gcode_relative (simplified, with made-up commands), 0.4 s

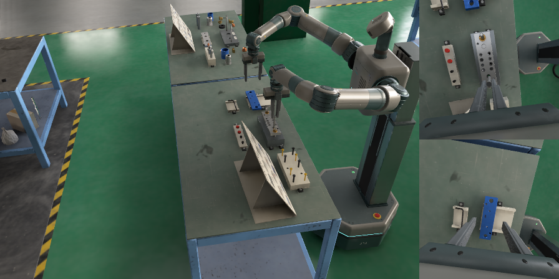R 635 -361 163, 0 0 -100, -100 -6 0, 76. L 588 57 174, 0 0 -100, -100 -4 0, 15. Base. Camera 1010 1671 1360, -3 -78 -63, -100 8 -5

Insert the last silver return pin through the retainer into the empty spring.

T2 G91 G1 X2.0 Y-0.6 Z-16.5 A0.0 B0.0 C0.0 S0.4
